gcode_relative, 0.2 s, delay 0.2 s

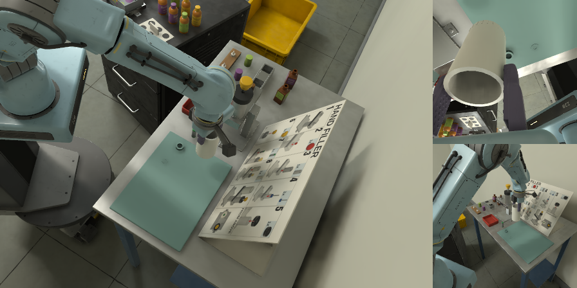R 555 -190 968, -1 0 -100, -70 -71 1, 55. Base. Camera 480 -621 1689, 13 50 -86, 99 -2 14

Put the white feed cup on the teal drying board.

G91 G1 X3.6 Y-3.6 Z-20.3 A0.0 B0.0 C0.0 S43.6
